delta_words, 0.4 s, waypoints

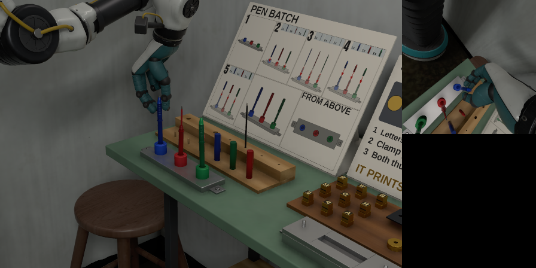R -84 458 1191, 26 95 -18, -79 31 53, 13, tips 15 33 125, 23 61 125, 6 61 125, -10 41 66, -22 40 60. Base. Camera 579, 0 40 92, 100 0 0

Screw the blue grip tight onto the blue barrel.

R away 1 ccw 25 open 1t500500500i500500500m500501500r500499499l500500500 B500500500
